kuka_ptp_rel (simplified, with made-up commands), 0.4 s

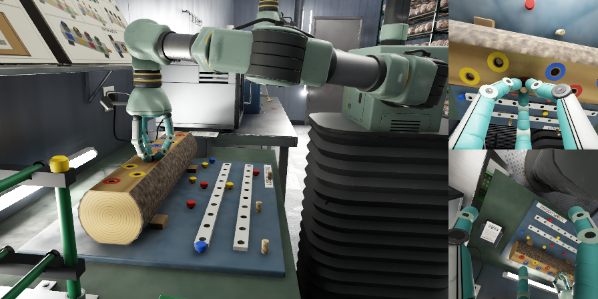R joints 119 31 -72 109 -110 142 123, 362 -124 338, 0 0 -100, 0 100 0, 142, tips 0 -82 147, 71 41 147, -71 41 147. L joints 98 34 -93 63 -123 116 -60, 618 284 130, 0 0 -100, 63 -77 0, 9, tips 0 13 147, 10 -5 147, -12 -6 146. Torso joints 325. Base. Camera 392 957 331, 9 -96 -26, -100 -10 2

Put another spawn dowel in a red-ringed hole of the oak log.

L: PTP_REL {A1 1.48, A2 1.08, A3 -0.65, A4 1.62, A5 0.52, A6 1.03, A7 -2.33}
L: GRIP(26.1)
L: SET_thumb({thumb_x 0.0, thumb_y 7.7, thumb_z 0.1})
L: SET_index({index_x 9.3, index_y -5.3, index_z 0.3})
L: SET_middle({middle_x -7.7, middle_y -4.0, middle_z 0.3})
